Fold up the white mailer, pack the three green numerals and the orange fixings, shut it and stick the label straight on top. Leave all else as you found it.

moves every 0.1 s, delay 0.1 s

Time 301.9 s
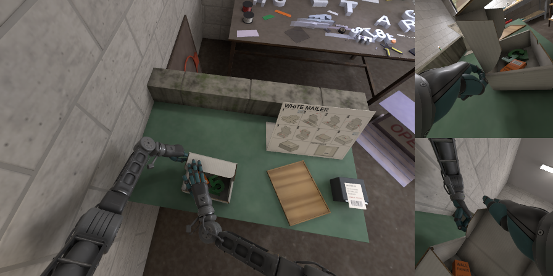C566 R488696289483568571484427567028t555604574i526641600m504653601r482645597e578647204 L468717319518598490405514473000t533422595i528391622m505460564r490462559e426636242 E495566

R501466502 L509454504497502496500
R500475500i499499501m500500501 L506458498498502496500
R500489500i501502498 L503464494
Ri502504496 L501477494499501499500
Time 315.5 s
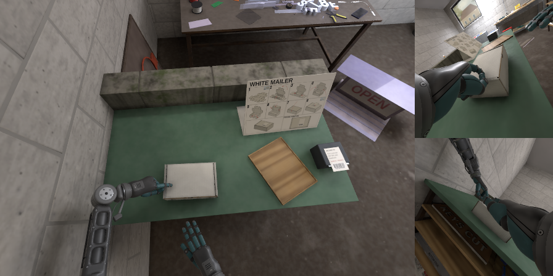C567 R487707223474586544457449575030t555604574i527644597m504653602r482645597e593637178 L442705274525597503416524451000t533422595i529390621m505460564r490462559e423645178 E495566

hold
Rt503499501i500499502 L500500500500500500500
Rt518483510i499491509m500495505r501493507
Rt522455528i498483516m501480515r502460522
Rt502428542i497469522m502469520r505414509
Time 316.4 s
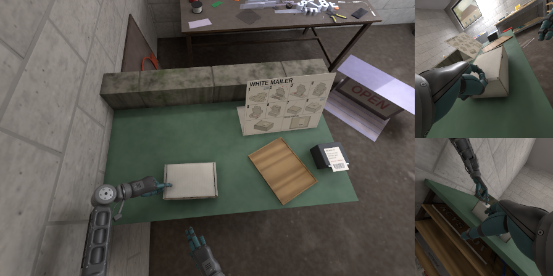C567 R487707223474586544457449575094t531501626i524611622m507608625r490540572e593637178 L442705274526597504416524451000t533422595i529391621m505460564r490462559e423645178 E495566

Rt490491497r500500497
R502492499
R507474496
R511460493
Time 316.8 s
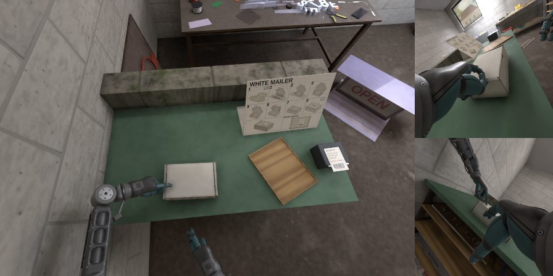C567 R488704223474586544457449575096t515488623i524603625m507606625r490540566e596636177 L442705274526597504416524451000t533422595i529391621m505460564r490462559e423645178 E495566

R512454491
R512454492 Li500502501
R512454493
R510463495
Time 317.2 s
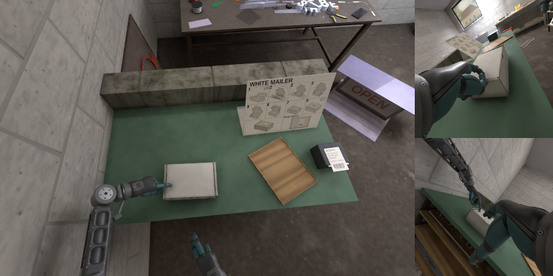C567 R493685219474586543457450575096t515488623i524603625m507606625r490540566e605628172 L442705274526597504416524451000t533422595i529390622m505460564r490462559e423645178 E495566

R505480497
hold
Li499501501
hold
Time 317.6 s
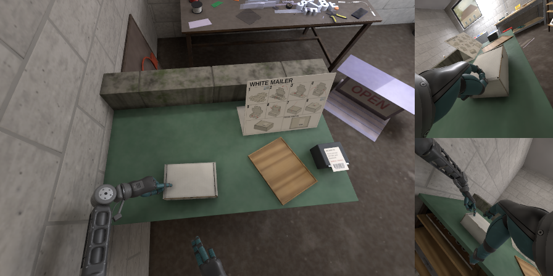C567 R495678218474586543457449575096t515488623i524603625m507606625r490540566e607625172 L442705274526597504416524451000t533422595i529391622m505460564r490462559e423645178 E495566

Li499500500
Li499503501
Li500503500
Li500502500
Li500501500
hold
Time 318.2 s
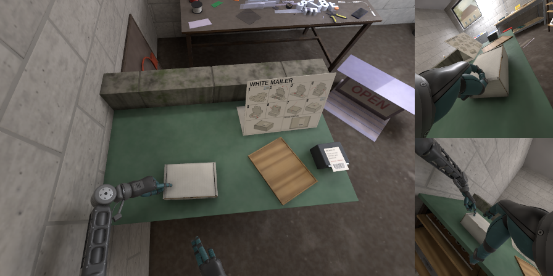C567 R495678218474586544457449575096t515488623i524603625m507606625r490540566e607626172 L442705274526597504416524451000t533422595i529390621m505460564r490462559e423645178 E495566

R501501499499500500500
R503502498498500500500
R506504496496499501500
R508507494493499501500
R511509492491499501500
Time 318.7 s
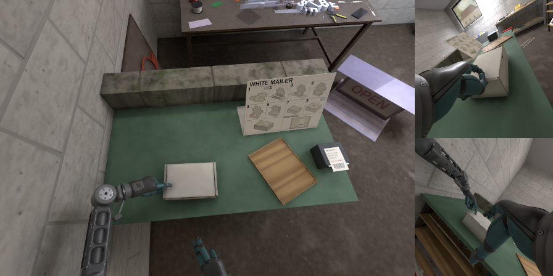C567 R497680217473588538457453577096t515488623i524603625m507606625r490540566e610624172 L442705274526597504416524451000t533422595i529390621m505460564r490462559e423645178 E495566

R513510489489499502500
R515511486487498502500
R516512483485496502500
R516513480483494502500
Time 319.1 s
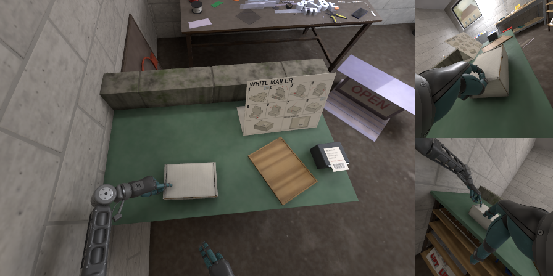C567 R503685210469593521455467583096t515488623i524604625m507606625r490540566e616620174 L442705274526597504416524451000t533422595i529390621m505460564r490462559e423645178 E495566

R518515476483492502500e520484509
R518515472483489502500e520482509
R519515469483486503500e520482512
R519514469483483505500e520483515
